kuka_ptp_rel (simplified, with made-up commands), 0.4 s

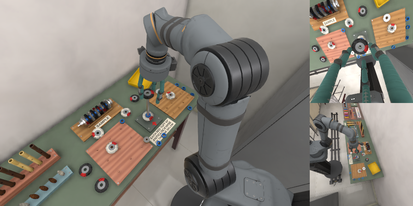R joints -21 46 11 98 -20 78 107, 526 -79 222, 10 -1 -99, 42 -91 5, 63. Torso joints 761. Base. Camera 252 240 726, 37 -47 -80, -77 -64 2

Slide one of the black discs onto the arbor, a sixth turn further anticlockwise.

PTP_REL {A1 -1.42, A2 1.89, A3 1.83, A4 4.10, A5 2.64, A6 -7.31, A7 2.23}
GRIP(57.9)
